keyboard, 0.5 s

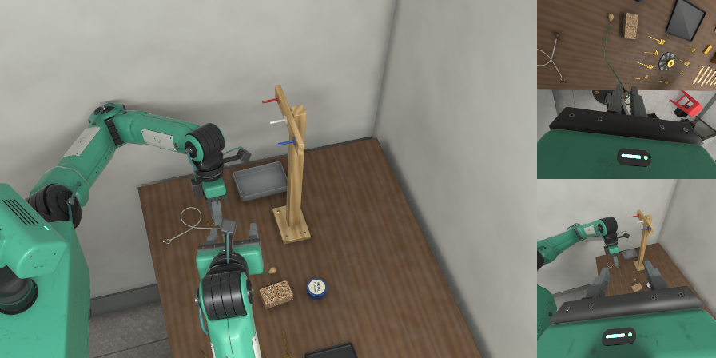R -60 1147 771, 2 46 89, 99 -15 5, 64. L -118 1447 1019, 10 94 -32, 28 -34 -90, 15. Camera 1745, 0 79 62, 100 0 0

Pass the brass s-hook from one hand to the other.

R> a16 f39 w57 k7 e13 l3 x21 L> d15 r112 s15 k9 q16 j10 x7
